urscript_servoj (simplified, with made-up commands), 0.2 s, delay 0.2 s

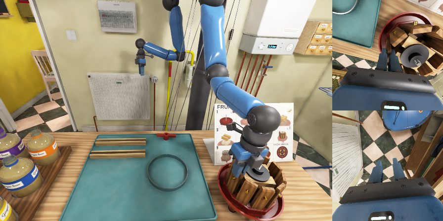R joints 14 -22 133 0 -111 -14, 284 -267 199, 0 0 -100, 0 100 0, 30. L joints 73 31 65 0 -96 5, 238 726 167, 0 -1 -100, -98 22 0, 11. Torso joints 829. Base. Camera 624 925 617, -37 -76 -53, -91 41 5
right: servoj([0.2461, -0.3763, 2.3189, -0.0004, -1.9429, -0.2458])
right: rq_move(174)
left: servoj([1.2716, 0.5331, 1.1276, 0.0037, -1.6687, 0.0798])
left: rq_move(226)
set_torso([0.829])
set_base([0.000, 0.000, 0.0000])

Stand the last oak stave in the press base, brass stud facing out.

right: servoj([0.2441, -0.3764, 2.3191, -0.0008, -1.9431, -0.2440])
left: servoj([1.2712, 0.5332, 1.1199, 0.0024, -1.6594, 0.0803])
left: rq_move(199)
set_base([0.000, 0.000, 0.0001])
